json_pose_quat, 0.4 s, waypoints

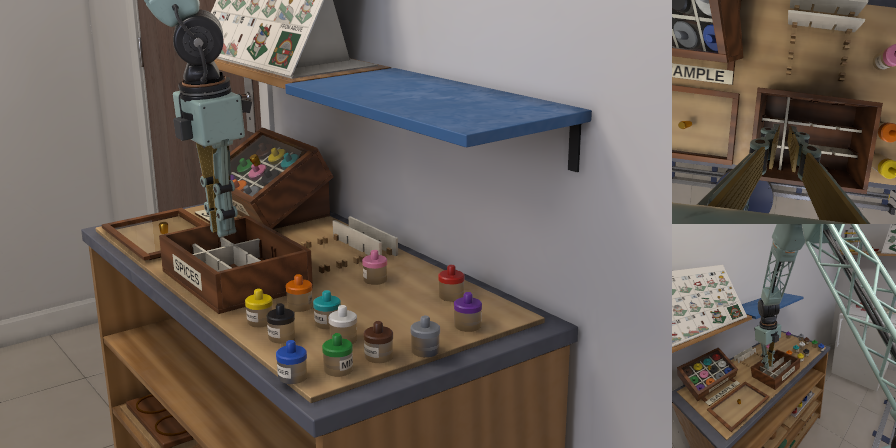R 740 -250 925, 6 2 -100, -1 -100 -2, 18. Base. Camera 58 -1771 1480, 49 81 -33, 85 -53 -4
{"arm": {"position": [0.740, -0.250, 0.925], "rotation": [0.011, -0.999, 0.005, -0.030], "gripper": 0.018}, "base": [0.000, 0.000, 0.000]}

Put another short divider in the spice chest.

{"arm": {"position": [0.797, -0.263, 0.949], "rotation": [0.054, -0.988, 0.020, -0.146], "gripper": 0.058}}
